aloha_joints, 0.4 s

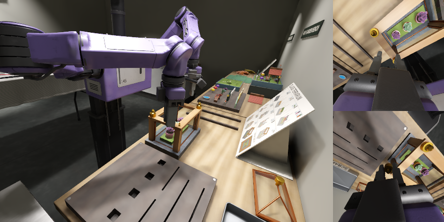R joints 113 49 77 108 -40 -109 -137, 474 -181 148, 0 -1 -100, -75 66 0, 24. L joints 149 18 47 111 -18 -76 34, 417 64 172, 0 0 -100, -70 -71 -1, 38. Torso joints 747. Base. Camera 689 -560 392, -47 77 -43, 84 54 7
[2.595, 0.315, 0.818, 1.932, -0.309, -1.318, 0.600, 0.40, 1.965, 0.851, 1.343, 1.878, -0.690, -1.910, -2.384, 0.25, 0.747, 0.000, 0.000, 0.000]

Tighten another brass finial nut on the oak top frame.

[2.840, 0.117, 0.640, 2.017, -0.022, -1.144, 1.391, 0.40, 1.836, 0.711, 1.494, 1.776, -0.705, -1.987, -2.982, 0.01, 0.747, 0.000, 0.000, 0.000]
